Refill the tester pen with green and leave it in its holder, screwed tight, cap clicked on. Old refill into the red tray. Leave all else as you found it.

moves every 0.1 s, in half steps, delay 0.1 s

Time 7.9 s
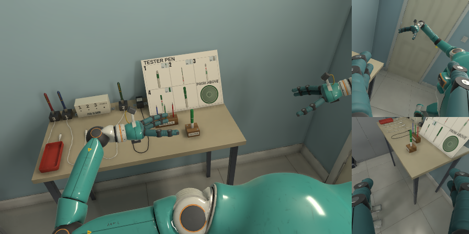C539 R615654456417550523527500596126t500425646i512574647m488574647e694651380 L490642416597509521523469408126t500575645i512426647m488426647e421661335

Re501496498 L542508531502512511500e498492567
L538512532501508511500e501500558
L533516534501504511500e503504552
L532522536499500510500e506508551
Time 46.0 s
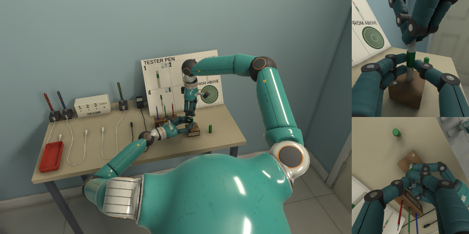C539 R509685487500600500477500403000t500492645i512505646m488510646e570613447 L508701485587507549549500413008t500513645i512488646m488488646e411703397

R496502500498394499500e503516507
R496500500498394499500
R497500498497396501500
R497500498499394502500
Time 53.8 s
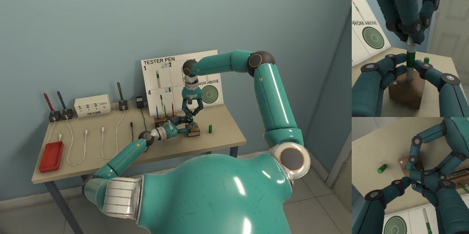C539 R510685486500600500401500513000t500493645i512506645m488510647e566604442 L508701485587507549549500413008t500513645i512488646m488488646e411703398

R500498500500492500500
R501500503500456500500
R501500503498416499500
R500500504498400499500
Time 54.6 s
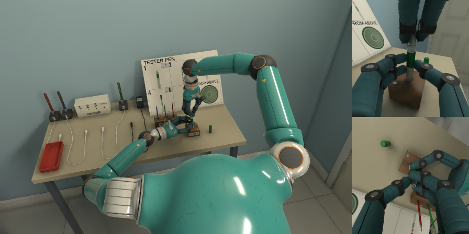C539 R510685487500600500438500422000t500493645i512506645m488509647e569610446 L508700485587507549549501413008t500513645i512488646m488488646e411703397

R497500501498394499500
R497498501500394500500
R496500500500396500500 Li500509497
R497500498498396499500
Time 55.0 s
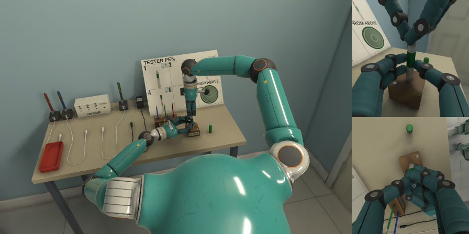C539 R509685487500600500522500403000t500493645i512506645m488509647e571615448 L508701485587507549549500413008t500513645i512488646m488488646e411703397

R495500497498396499500e500510504
R495500497497394501500
R498500496499394502500
R499500497500394500500
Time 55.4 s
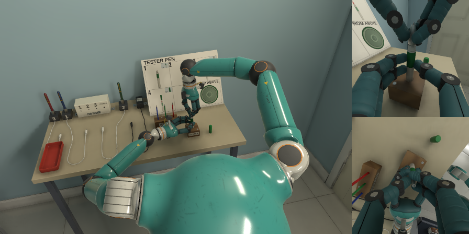C539 R508685487500600499586500448000t500493645i512505645m488509647e572618449 L508701485587507549549500413008t500513645i512488646m488488646e411703397

R498500496500396500500
R499500495498396499500
R501500494498396499500e506506501
R500500496500394500500
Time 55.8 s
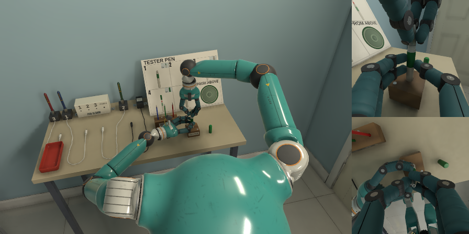C539 R508685486500600500597500525000t500493645i512505645m488509647e573621450 L508701485587507549549500413008t500513645i512488646m488488646e411703397

R502498497500394500500
R504500498498396499500
R504500498498396499500
R502500497497394501500
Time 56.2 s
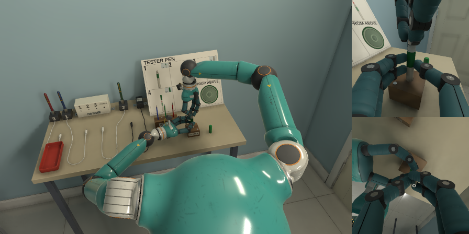C539 R508685485500600500559500581000t500493645i512505645m488509647e574624451 L508701485587507549549501413008t500513645i512488646m488488646e411703397

R503500499500394500500e509506501
R504500500500396500500
R503498499498396499500
R503500502498396499500
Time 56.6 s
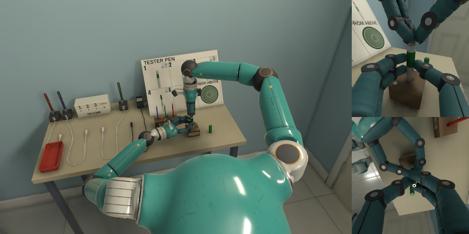C539 R509685485500600500473500596000t500493645i512505645m488509647e576626452 L508701485587507549549500413008t500513645i512488646m488488646e411703397

R503500502498402499500
R502500501500438500500
hold
hold
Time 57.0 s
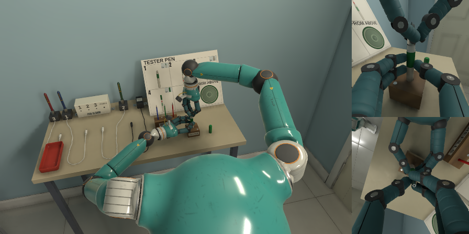C539 R510685485500600500432500573000t500493645i512505645m488509647e576628452 L508701485587507549549500413008t500513645i512487646m488488646e411703397

hold
Rt500505498i500499500m500495498
Rt500499499i500504500m500500499
Rt500492500i500509501m500505499
Rt500490501i500510501m500507500
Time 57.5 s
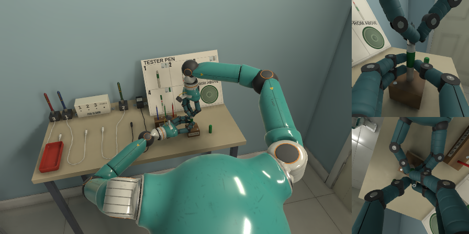C539 R510685485500600500432500574002t500491644i512508645m488511646e576628452 L508701485587507549549500413008t500513645i512487646m488488646e411703397

Rt500491501i500510502m500507500
Ri500508502m500505501
Rt500498500i500503500m500502500
Ri500500499
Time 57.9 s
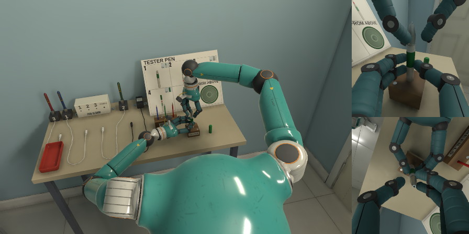C539 R510685485500600500432500574018t500482645i512518647m488517647e576628452 L508701485587507549549500413008t500513645i512487646m488488646e411703397

R500500500500524500500i500499500m500499500
R498500499500566500500i500499500e498488499
R497500498500594500500
R496500500500602500500
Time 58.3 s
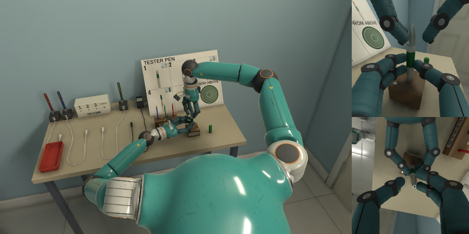C539 R509685485500600500469500595018t500482645i512517647m488517647e575627452 L508700485587507549549500413008t500513645i512487646m488488646e411703397

R496500500502604501500
R497498501502604501500e497480493
R497500501502606501500
R496500502500606500500
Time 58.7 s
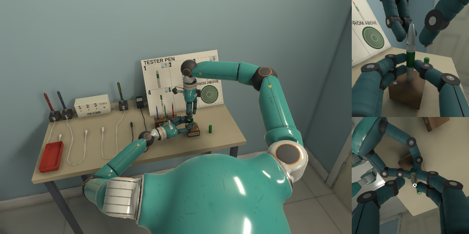C539 R508685485500600500546500589017t500482645i512517647m488516647e574623451 L508701485587507549549500413008t500513645i512487646m488488646e411703397

R496500502500604500500
R498500503502604501500
R500500504502606501500
R500500504500604500500e492482493
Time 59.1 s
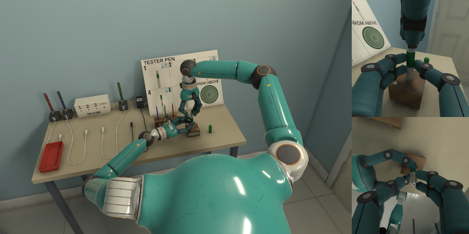C539 R508685486500600500596500529017t500482645i512517647m488516647e573622451 L508701485587507549549500413008t500513645i512487646m488488646e411703397

R501500503500604500500
R501500503503606499500
R502500504501606498500
R501500503500606500500
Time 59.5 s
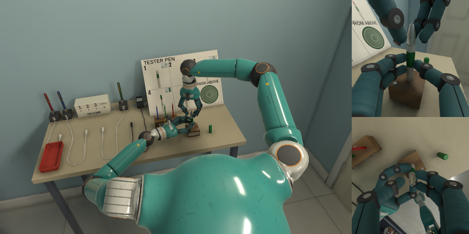C539 R508685487500600500588499452017t500482645i512517647m488516647e571618449 L508701485587507549549500413008t500513645i512487646m488488646e411703397

R502500504502604501500
R503500502502604501500e495480492
R503500502500604500500
R504500500500606500500
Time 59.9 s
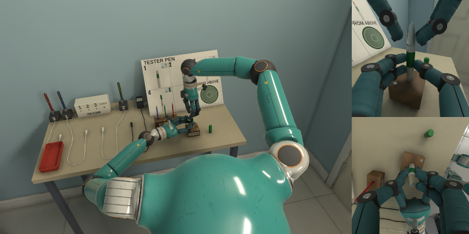C539 R509685487500600499518499402017t500482645i512517647m488516647e570615448 L508700485587507549549500413008t500513645i512487646m488488646e411703397

R504500500502606501500
R504498500503606499500
R505500499500604500500
R504500498500604500500e491478488
